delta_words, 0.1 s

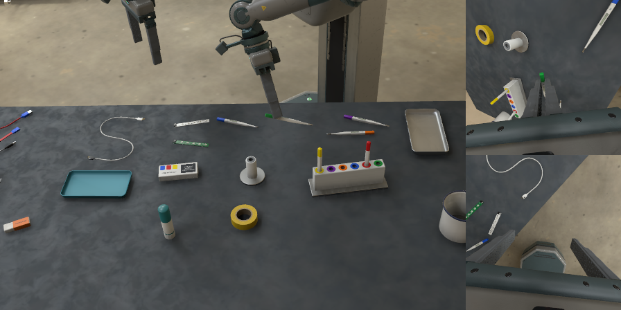R -319 883 1402, 0 100 0, -50 0 87, 128. L 30 938 1148, 22 90 -39, -10 41 91, 8. Camera 1046, -6 68 73, 100 9 0

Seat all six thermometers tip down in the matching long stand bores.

R right 0 tipaway 0 L right 23 up 16 near 13 tipnear 6 ccw 8 tipleft 6 close 8
